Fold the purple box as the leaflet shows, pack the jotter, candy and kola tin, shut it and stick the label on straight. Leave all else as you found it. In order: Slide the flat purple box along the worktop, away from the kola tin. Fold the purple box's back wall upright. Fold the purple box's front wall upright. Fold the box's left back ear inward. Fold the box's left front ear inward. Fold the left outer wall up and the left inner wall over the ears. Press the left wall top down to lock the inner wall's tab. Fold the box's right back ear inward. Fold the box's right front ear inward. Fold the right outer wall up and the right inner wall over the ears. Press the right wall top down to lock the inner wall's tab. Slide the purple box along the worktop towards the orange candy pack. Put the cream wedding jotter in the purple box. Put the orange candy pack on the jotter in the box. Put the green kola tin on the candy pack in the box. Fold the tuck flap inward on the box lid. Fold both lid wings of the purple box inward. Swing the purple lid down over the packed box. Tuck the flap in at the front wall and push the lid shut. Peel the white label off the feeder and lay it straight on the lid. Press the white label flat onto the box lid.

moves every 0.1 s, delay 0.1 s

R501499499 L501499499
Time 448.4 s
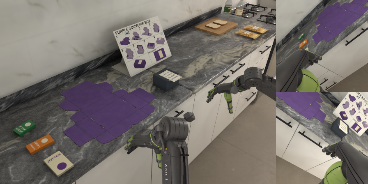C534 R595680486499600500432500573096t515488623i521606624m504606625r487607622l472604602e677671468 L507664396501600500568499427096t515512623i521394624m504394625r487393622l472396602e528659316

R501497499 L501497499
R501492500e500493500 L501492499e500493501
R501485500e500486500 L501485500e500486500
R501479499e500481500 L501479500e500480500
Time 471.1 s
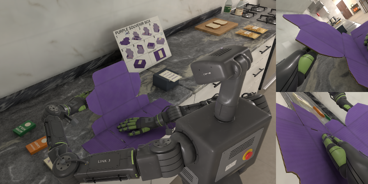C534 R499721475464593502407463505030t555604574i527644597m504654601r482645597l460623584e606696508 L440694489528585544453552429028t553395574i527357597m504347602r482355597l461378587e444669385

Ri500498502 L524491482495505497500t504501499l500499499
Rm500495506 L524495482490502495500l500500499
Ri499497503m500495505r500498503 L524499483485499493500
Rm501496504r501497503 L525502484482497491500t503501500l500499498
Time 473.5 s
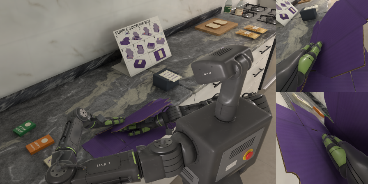C534 R499721475463593502407463505030t555604574i527643597m504654602r482645598l460623585e606696508 L473706459539591485457504410030t555396574i527354594m504347602r482355597l461377585e444663371

Ri500499501 Lt500501501i499504505
Ri499498502r501495505 Lt499501502i499504505
Ri500499501m500493507r500498501 Lm501500500
Ri500499501r500496503 L503503498i499503504
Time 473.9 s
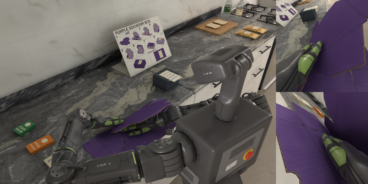C534 R499721475463593502407463505029t555604574i527643598m504654602r482645598l460623585e606696508 L473706459539591486456505410030t556396574i527354594m504347602r482355597l461377585e444663371

Ri500500499r500500499 L505505497i499503504
Ri500500499r500499500 L506506497498501501500
Ri500500499m501494506r500500499 L507506497498502501500i499504505m500500501
Ri500500499 L508506497i500505506m500501501
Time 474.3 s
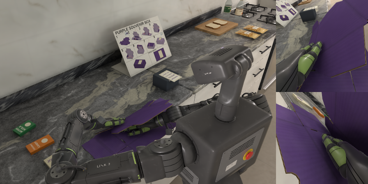C534 R499721475463593502407463505029t555604574i526643598m504653602r482644598l460623585e606696508 L473707459539591487457505410031t555396574i526354594m504346601r482355597l461377585e444663370

Ri500500498m501494506r500502499 L508507497497503502500
Ri500500498r500501501 L509508496m501500500e499498504
Ri500501497r500500501 L510509496i502506507m501502502
Ri500502496r500499501 Li502507508m502503504
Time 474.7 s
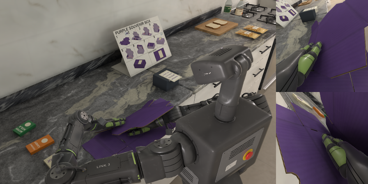C534 R499721475463593502407463505029t555604574i526643598m504653602r482646597l460623585e607696508 L474708459540591488457507410032t554396574i525353592m503344599r482355597l461377585e444663370

Ri501503495m501494506 L508507497496504502500i503508509
Ri501503494 Li503509510m502504505
Ri501504493 Li503510510
Ri501504492m500493507 Li503511511m503505505
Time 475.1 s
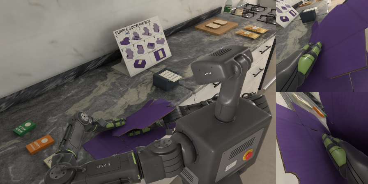C534 R499721475463593502407463505030t555604574i527644596m505654601r482645597l460623585e607696508 L474708459540591489457508410032t554396574i525353592m503344599r482355597l461377585e444662369

Rm500493508 L507507496t501501501i504510510
Ri500501499 L507508496i504510510m503505505
Ri500499501 L507509495i504511511
Lm503505506
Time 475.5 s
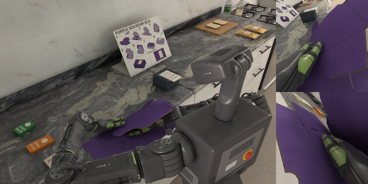C534 R499721475463593502407463505031t555604574i527646593m505654601r482645597l460623585e607696508 L475708459540591489458508410031t555396575i526354593m504345600r482355597l461377585e444662369

Ri500499501 L508509495i504512512
Ri499498502r500499502 Li504512513
Lm502506507
Rm500492508 Li503513513
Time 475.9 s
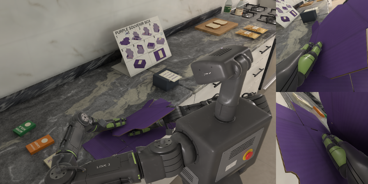C534 R499721475463593502407463505031t555604574i527645595m505654601r482646597l460623585e607696508 L475708459540591490458508410031t555396575i527354593m505345600r482355597l461377585e444663369

Ri500499501m500492508 Lm502507507
Rm500492508 Li503513514m502507508
Lt499500500i504512513
Ri500499501
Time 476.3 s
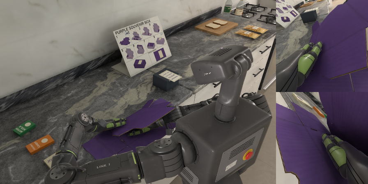C534 R499721475463593502407463505030t555604574i527644596m505653602r483645598l460623585e607696508 L475708459540591490458509410031t555396575i527355594m505346601r482355597l461377585e444663369

Rr499499500 Li503515515
Ri500499502 Lt502501500i503516516
Li503517516
Rm500493508r500500499l499500500 Lt503501500i503517516
